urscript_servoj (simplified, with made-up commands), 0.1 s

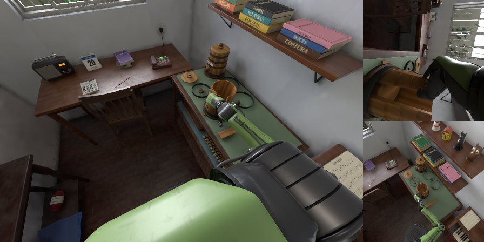R joints -10 43 108 -41 -19, 505 -436 973, 43 -71 -57, 86 51 2, 20, tips 14 23 124, 15 71 125, 7 45 63, -11 43 56. Torso joints 807. Base. Camera 114 -29 1549, 50 -22 -84, -41 -91 0
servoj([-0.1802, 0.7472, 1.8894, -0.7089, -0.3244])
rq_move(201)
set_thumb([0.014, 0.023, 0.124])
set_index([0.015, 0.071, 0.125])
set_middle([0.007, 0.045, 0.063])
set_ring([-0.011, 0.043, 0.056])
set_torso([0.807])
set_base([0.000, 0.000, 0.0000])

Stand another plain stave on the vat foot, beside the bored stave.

servoj([-0.1696, 0.7391, 1.8857, -0.7096, -0.3257])
rq_move(242)
set_thumb([0.015, 0.039, 0.120])
set_index([0.017, 0.055, 0.121])
set_middle([0.007, 0.045, 0.064])
set_base([0.000, 0.000, -0.0001])
